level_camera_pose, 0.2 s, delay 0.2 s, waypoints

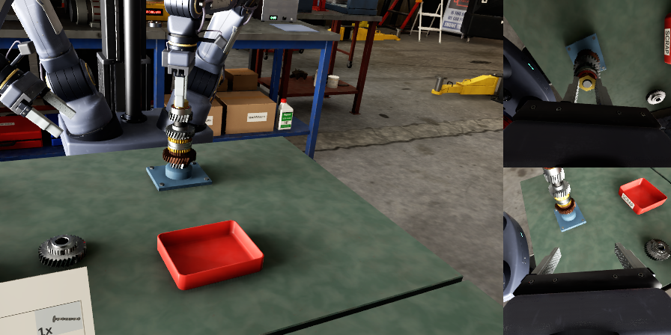R -380 391 975, 76 64 8, 10 0 -99, 105. L -137 351 1084, 0 100 0, -3 0 -100, 29. Base. Camera 1362, 4 43 90, 100 -10 0
R405598494576564508510500401105 L466588521500600500497500400029 B500500500

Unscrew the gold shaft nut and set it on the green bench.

L466588521500600500576500435000
